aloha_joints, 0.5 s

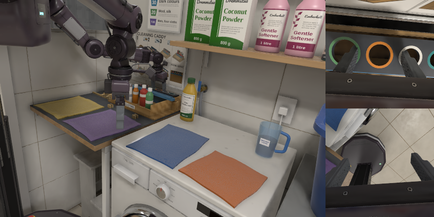R joints 95 56 -111 121 -74 -6 153, 383 -223 1044, 0 0 -100, 0 -100 0, 110. L joints 37 17 11 46 -8 -74 29, 636 460 935, 17 14 -97, 64 -77 0, 73. Torso joints 901. Base. Camera 367 -879 1321, 21 91 -35, 98 -19 8
[0.648, 0.302, 0.190, 0.805, -0.135, -1.285, 0.506, 0.66, 1.653, 0.985, -1.934, 2.103, -1.291, -0.109, 2.666, 1.00, 0.901, 0.000, 0.000, 0.000]

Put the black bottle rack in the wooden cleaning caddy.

[0.664, 0.303, 0.197, 0.786, -0.140, -1.294, 0.501, 0.61, 1.654, 0.987, -1.934, 2.106, -1.291, -0.109, 2.667, 1.00, 0.901, 0.000, 0.000, 0.000]
